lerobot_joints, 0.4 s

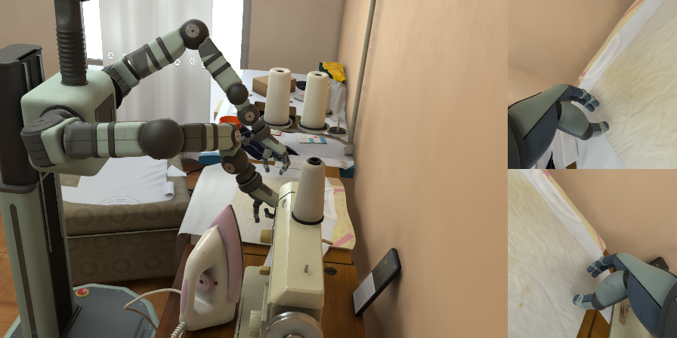R joints 105 18 66 89 59 21 -19, 591 -77 54, 1 1 -100, 100 -3 1, 46, tips 13 10 105, 20 69 105, 6 69 105, -8 34 56. L joints 129 20 18 98 17 7 -19, 593 222 56, 1 0 -100, -100 3 -1, 30, tips 13 -18 104, 20 -60 106, 5 -61 105, -9 -34 56. Torso joints 624. Camera 608 -1264 811, -5 89 -45, 99 9 6
{"right_j1.pos": 105.2, "right_j2.pos": 18.0, "right_j3.pos": 66.4, "right_j4.pos": 88.8, "right_j5.pos": 59.3, "right_j6.pos": 20.9, "right_j7.pos": -18.9, "right_grip.pos": 57, "right_thumb_x.pos": 12.6, "right_thumb_y.pos": 10.5, "right_thumb_z.pos": 104.8, "right_index_x.pos": 20.1, "right_index_y.pos": 68.7, "right_index_z.pos": 105.1, "right_middle_x.pos": 5.5, "right_middle_y.pos": 68.7, "right_middle_z.pos": 105.1, "right_ring_x.pos": -8.4, "right_ring_y.pos": 33.7, "right_ring_z.pos": 55.6, "left_j1.pos": 128.6, "left_j2.pos": 20.3, "left_j3.pos": 17.6, "left_j4.pos": 98.5, "left_j5.pos": 17.0, "left_j6.pos": 6.7, "left_j7.pos": -19.1, "left_grip.pos": 38, "left_thumb_x.pos": 12.7, "left_thumb_y.pos": -17.7, "left_thumb_z.pos": 104.2, "left_index_x.pos": 19.7, "left_index_y.pos": -60.4, "left_index_z.pos": 105.5, "left_middle_x.pos": 5.2, "left_middle_y.pos": -60.9, "left_middle_z.pos": 105.3, "left_ring_x.pos": -8.7, "left_ring_y.pos": -34.1, "left_ring_z.pos": 55.9, "t1.pos": 623.5}

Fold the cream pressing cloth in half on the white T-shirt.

{"right_j1.pos": 103.2, "right_j2.pos": 17.6, "right_j3.pos": 65.0, "right_j4.pos": 88.7, "right_j5.pos": 57.3, "right_j6.pos": 22.8, "right_j7.pos": -18.8, "right_grip.pos": 39, "right_thumb_x.pos": 12.7, "right_thumb_y.pos": 16.8, "right_thumb_z.pos": 104.8, "right_index_x.pos": 20.2, "right_index_y.pos": 60.2, "right_index_z.pos": 105.1, "right_middle_x.pos": 5.5, "right_middle_y.pos": 60.2, "right_middle_z.pos": 105.1, "right_ring_x.pos": -8.4, "right_ring_y.pos": 33.7, "right_ring_z.pos": 56.4, "left_j1.pos": 125.6, "left_j2.pos": 20.5, "left_j3.pos": 17.1, "left_j4.pos": 99.4, "left_j5.pos": 15.3, "left_j6.pos": 11.6, "left_j7.pos": -19.5, "left_grip.pos": 38, "left_thumb_x.pos": 12.8, "left_thumb_y.pos": -17.2, "left_thumb_z.pos": 104.5, "left_index_x.pos": 19.7, "left_index_y.pos": -60.6, "left_index_z.pos": 105.5, "left_middle_x.pos": 5.2, "left_middle_y.pos": -61.1, "left_middle_z.pos": 105.3, "left_ring_x.pos": -8.7, "left_ring_y.pos": -34.0, "left_ring_z.pos": 56.0, "t1.pos": 623.5}
